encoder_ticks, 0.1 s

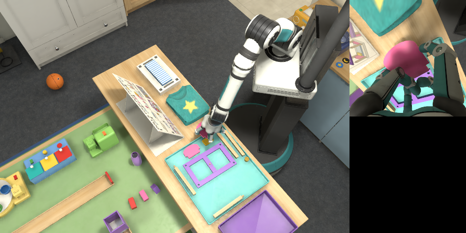R joints -58 44 114 -29 27 -54, 346 357 91, 17 -15 -98, -73 65 -22, 39, tips 0 28 101, 51 -17 147, 16 22 108, -16 22 108, -52 -14 147. Torso joints 801. Base. Camera 337 1080 1518, 12 -47 -87, -98 -19 -3
1387,2544,3348,1723,2357,1432,39,0,28,101,51,-17,147,16,22,108,-16,22,108,-52,-14,147,801,0,0,2048

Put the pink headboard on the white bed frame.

1387,2543,3348,1723,2357,1432,39,0,28,101,37,-15,145,16,22,108,-16,21,109,-40,-13,145,801,2,-2,2048
